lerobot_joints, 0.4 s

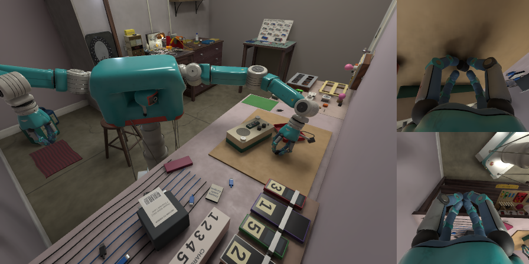R joints 106 90 -84 124 113 -88 -33, 369 -318 177, 0 1 -100, 3 100 1, 5, tips 0 -9 124, 9 0 124, 0 9 123, -9 0 123. L joints 46 86 -48 62 -62 84 -6, 450 586 27, 8 -38 -92, 98 18 1, 25, tips 0 19 123, 19 0 123, 0 -19 123, -19 0 123. Torso joints 338. Base. Camera 984 138 598, -79 13 -60, 18 98 -2
{"right_j1.pos": 105.5, "right_j2.pos": 89.7, "right_j3.pos": -83.6, "right_j4.pos": 123.9, "right_j5.pos": 112.9, "right_j6.pos": -88.1, "right_j7.pos": -33.3, "right_grip.pos": 4, "right_thumb_x.pos": 0.0, "right_thumb_y.pos": -9.0, "right_thumb_z.pos": 123.5, "right_index_x.pos": 9.4, "right_index_y.pos": 0.0, "right_index_z.pos": 123.7, "right_middle_x.pos": 0.0, "right_middle_y.pos": 9.0, "right_middle_z.pos": 123.4, "right_ring_x.pos": -9.4, "right_ring_y.pos": 0.0, "right_ring_z.pos": 122.8, "left_j1.pos": 45.9, "left_j2.pos": 85.6, "left_j3.pos": -47.8, "left_j4.pos": 61.7, "left_j5.pos": -62.3, "left_j6.pos": 84.1, "left_j7.pos": -5.8, "left_grip.pos": 20, "left_thumb_x.pos": 0.0, "left_thumb_y.pos": 19.4, "left_thumb_z.pos": 123.3, "left_index_x.pos": 19.2, "left_index_y.pos": 0.0, "left_index_z.pos": 122.8, "left_middle_x.pos": 0.0, "left_middle_y.pos": -19.1, "left_middle_z.pos": 122.8, "left_ring_x.pos": -19.1, "left_ring_y.pos": 0.0, "left_ring_z.pos": 122.9, "t1.pos": 337.9, "forward.pos": 0.0, "left.pos": 0.0, "turn_left.pos": 0.0}

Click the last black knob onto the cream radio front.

{"right_j1.pos": 105.5, "right_j2.pos": 89.7, "right_j3.pos": -83.6, "right_j4.pos": 123.9, "right_j5.pos": 112.9, "right_j6.pos": -88.1, "right_j7.pos": -33.3, "right_grip.pos": 3, "right_thumb_x.pos": 0.0, "right_thumb_y.pos": -8.8, "right_thumb_z.pos": 123.4, "right_index_x.pos": 9.8, "right_index_y.pos": 0.0, "right_index_z.pos": 123.4, "right_middle_x.pos": 0.0, "right_middle_y.pos": 9.2, "right_middle_z.pos": 122.7, "right_ring_x.pos": -9.1, "right_ring_y.pos": 0.0, "right_ring_z.pos": 122.6, "left_j1.pos": 45.8, "left_j2.pos": 85.8, "left_j3.pos": -47.8, "left_j4.pos": 62.1, "left_j5.pos": -62.2, "left_j6.pos": 84.0, "left_j7.pos": -5.7, "left_grip.pos": 14, "left_thumb_x.pos": 0.0, "left_thumb_y.pos": 14.3, "left_thumb_z.pos": 123.3, "left_index_x.pos": 19.5, "left_index_y.pos": 0.0, "left_index_z.pos": 122.9, "left_middle_x.pos": 0.0, "left_middle_y.pos": -16.1, "left_middle_z.pos": 122.8, "left_ring_x.pos": -19.4, "left_ring_y.pos": 0.0, "left_ring_z.pos": 123.1, "t1.pos": 337.9, "forward.pos": -0.1, "left.pos": 0.0, "turn_left.pos": 0.0}
